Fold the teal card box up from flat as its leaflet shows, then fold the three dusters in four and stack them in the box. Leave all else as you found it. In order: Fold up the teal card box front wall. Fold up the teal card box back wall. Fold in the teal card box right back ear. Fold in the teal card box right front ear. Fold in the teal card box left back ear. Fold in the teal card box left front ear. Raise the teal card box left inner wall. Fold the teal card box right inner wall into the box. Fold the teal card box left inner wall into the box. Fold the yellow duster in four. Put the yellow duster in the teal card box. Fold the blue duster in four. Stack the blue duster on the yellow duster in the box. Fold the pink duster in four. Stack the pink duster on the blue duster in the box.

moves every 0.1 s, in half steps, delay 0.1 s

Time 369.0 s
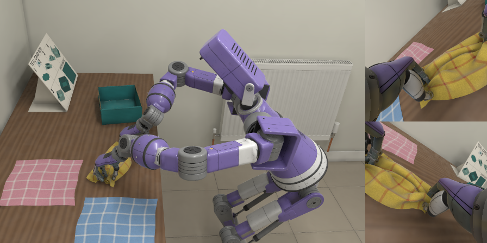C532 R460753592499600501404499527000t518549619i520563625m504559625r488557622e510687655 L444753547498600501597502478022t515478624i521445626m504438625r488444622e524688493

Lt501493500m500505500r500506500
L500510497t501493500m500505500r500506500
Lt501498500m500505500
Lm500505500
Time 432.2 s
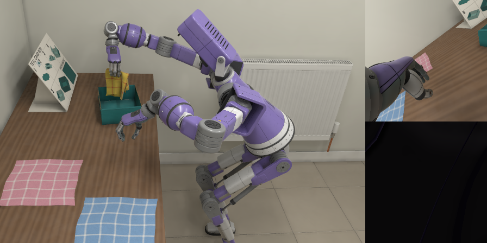C532 R434711696500600500524500403000t518541624i522558627m503555625r487551622e494681721 L462723577486599498599514509027t515474624i521432625m504432626r487432621e538679519

R499506502t501529485
R498514506r501498499
R496524509t501530485
R497532508e502508507
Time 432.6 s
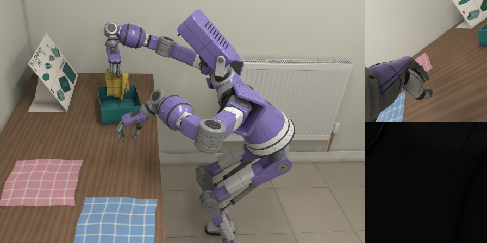C532 R433713697500600500524500403000t518541624i522557627m503554625r487550622e494683721 L462723577486599498599514509027t515474624i521432625m504432626r487432621e538679519

R498538503
R501538498r500497499
R503534490
R506532479
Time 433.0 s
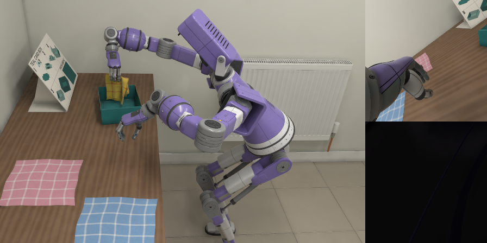C532 R433720697500600500524500403000t518541624i522558627m503554625r487550622e495686724 L462724577486599498599514509027t515474624i521432625m504432626r487432621e538679519

R507530470
R508528466
R507524468498500499500
R507526468
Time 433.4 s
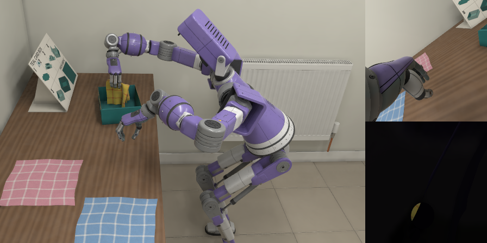C532 R435727691500600500524500403000t518541624i522558627m503554625r487550622e496690726 L462723577486599498599514509027t515474624i521432625m504432626r487432621e538679519

R508524466
R508522466
R508520466
R509524464e500504503
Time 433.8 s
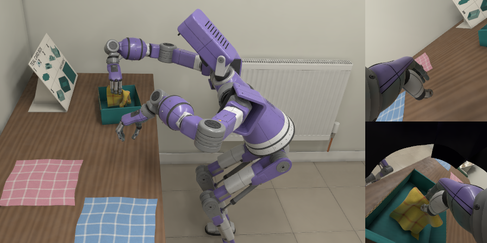C532 R436731684500600500524500403000t518541624i522558627m503554625r487550622e496693726 L462723577486599498599514509027t515474624i521432625m504432626r487432621e538679519

R510524467e499504502
R508522469
R507526470
R506528472
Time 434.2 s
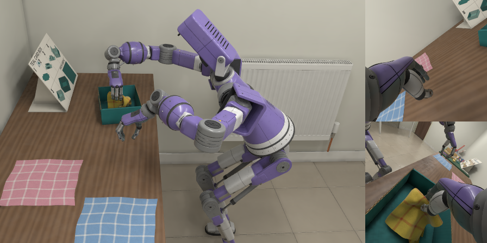C532 R438736677500600500524500403000t518541624i522558627m503554625r487550622e496695726 L462723577486599498599514509027t515474624i521432625m504432626r487432621e538679519

R506530472
R506530475
R505532476
R506536479
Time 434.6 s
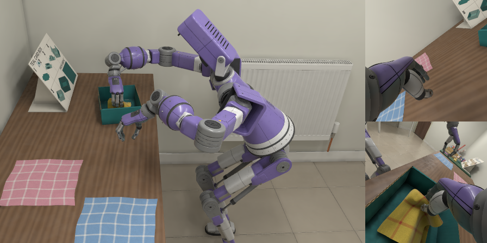C532 R439743671500600500524500403000t518541624i522558627m503554625r487550622e495698725 L462723577486599498599514509027t515474624i521432625m504432626r487432621e538679519

R504532481
R502524487
R502516491
Rm502490495
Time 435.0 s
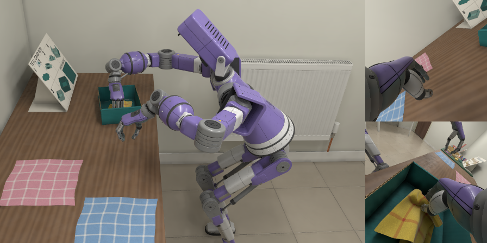C532 R440749668500600500524500403000t518541624i522558627m503554626r487550622e495701724 L462723577486599498599514509027t515474624i521432625m504432626r487432621e538679519

hold
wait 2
Rt501529485
R499500502t500520490i498484493m500495496r500503500
Rt498502497i499497497m500504498r501507500
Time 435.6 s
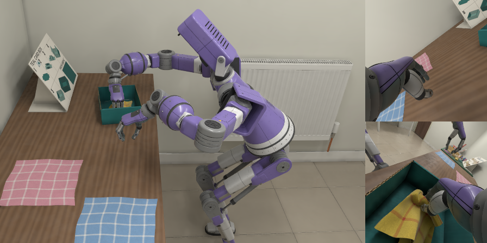C532 R440749667500600500524500403000t518541624i522558627m504555626r487549622e495701724 L462723577486599498599514509027t515474624i521432625m504432626r487432621e538679519

R500498500t497489501i499506499m500509500r500511500
Rt497487501i500508499m500509500r501509499
R500496500t497487502i500508500m500507501r500508499
Rt499495500i500503500m500502500r500506500
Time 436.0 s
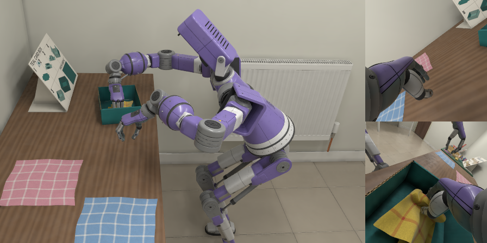C532 R440749668500600500524500403017t516531624i521563625m504564625r488561622e495701724 L462723577486599498599514509027t515474624i521432625m504432626r487432621e538679519

R500496500t500499500
hold
hold
hold
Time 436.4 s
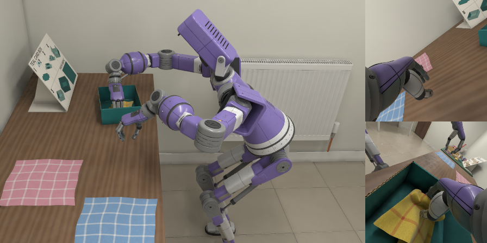C532 R440748668500600500524500403022t515528624i521565625m504565625r487566622e495700724 L462723577486599498599514509027t515474624i521432625m504432626r487432621e538679519

R500490500
R500476503
R500458503
R502448501502502501500e499470504
R503444500502506501500e502470507
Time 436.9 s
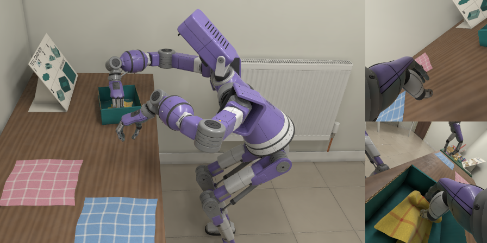C532 R440744668500600500524500403022t515528624i521565625m504565625r487566622e495699725 L462724577486599498599514509027t515474624i521432625m504432626r487432621e538679519

R502446497500510500500e504474508
R504446495500512500500e506474509
R507448490500514500500
R509444484500514500500
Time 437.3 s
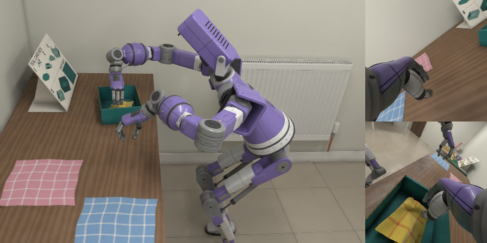C532 R441731667500600501516501401022t515528624i521565625m504565625r487566622e496691727 L462724577486599498599514509027t515474624i521432625m504432626r487432621e538679519

R510448483500514500500
R509460484500512500500
R507470488498508499500
R503484492498504499500
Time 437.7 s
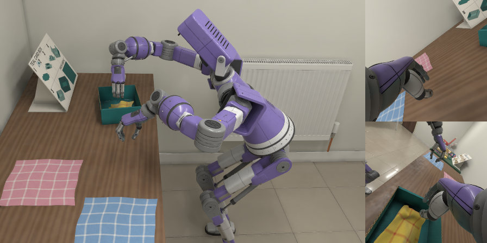C532 R443721664499600501507501400022t515528624i521565625m504565625r487566622e497688728 L462723577486599498599514509027t515474624i521432625m504432626r487432621e538679519

hold
hold
hold
R499508504500498500500
R498516506500496500500
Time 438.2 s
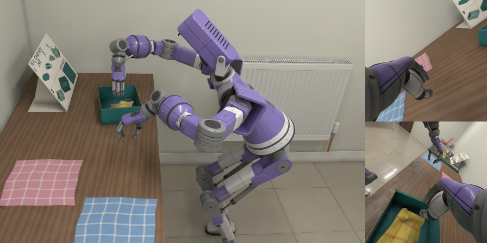C532 R443720663500600500506500400022t515528624i521565625m504565625r487566622e497688728 L462723577486599498599514509027t515474624i521432625m504432626r487432621e538679519

R496524512500494500500
R496530515500492500500
R496536515500492500500
R496534512500492500500e502510501
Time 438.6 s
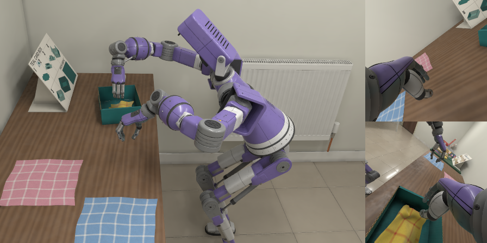C532 R443724665500600500510500401022t515528624i521565625m504565625r487566622e497690728 L462723577486599498599514509027t515474624i521432625m504432626r487432621e538679519

R497536510500490500500e498508499
R498534509500490500500
R500536507500492500500
R499536504500494500500
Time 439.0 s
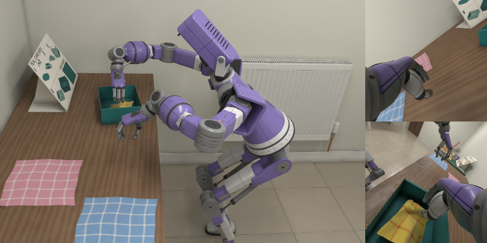C532 R442733668500600500517500402022t515528624i521565625m504565625r487566622e497693728 L462724577486599498599514509027t515474624i521432625m504432626r487432621e538679519

R499538504500494500500
R498536503500494500500
R498538503500494500500
R499536502
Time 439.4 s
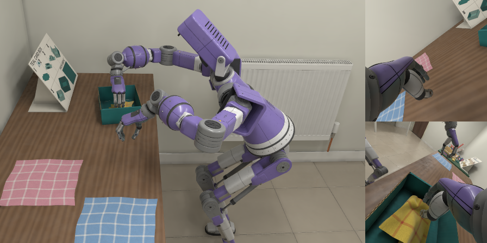C532 R442741669500600500522500402022t515528624i521565625m504565625r487566622e496697727 L462723577486599498599514509027t515474624i521432625m504432626r487432621e538679519

R500538503502498501500
R499538504
R500534507500498500500
R498524513
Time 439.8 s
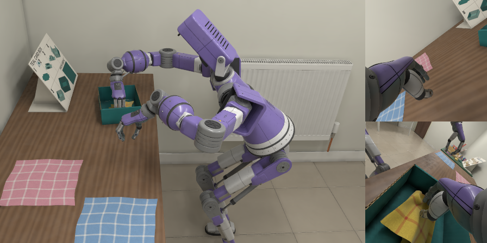C532 R442749669500600500523500403022t515528624i521565625m504565625r487566622e497701727 L462723577486599498599514509027t515474624i521432625m504432626r487432621e538679519

R494512525e504498505
R491506538
R489502542
R491500538
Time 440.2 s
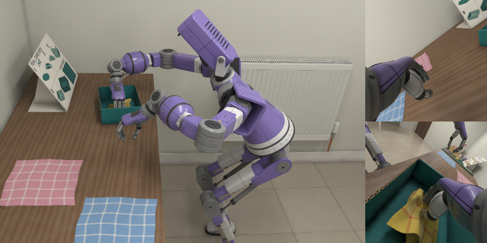C532 R440751675500600500524500403021t515529624i521565625m504565625r487566622e497701728 L462723577486599498599514509027t515474624i521432625m504432626r487432621e538679519

R495490524t500500501i500499501
R500480507
R500468497i500499500
R500464493
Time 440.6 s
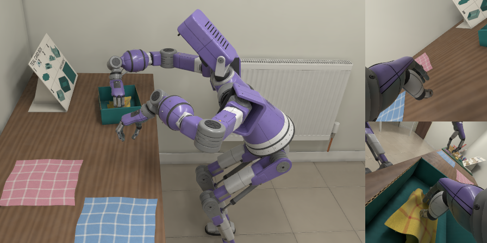C532 R440748679500600500524500403021t515529625i521565626m504565625r487566622e498699728 L462724577486599498599514509027t515474624i521432625m504432626r487432621e538679519

R502466484
R505474476
R506482475
R507488478
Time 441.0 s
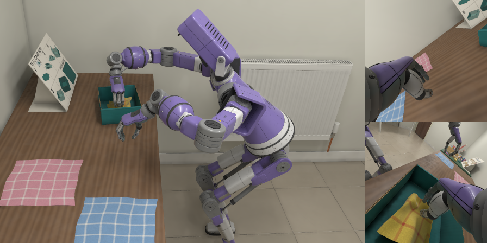C532 R440741676500600500524500403020t515529625i521564625m504565625r487566622e497697728 L462723577486599498599514509027t515474624i521432625m504432626r487432621e538679519

hold
R501498496
hold
hold
R503504500497506500500t500498499i500502500m500502500r500501500e506496509
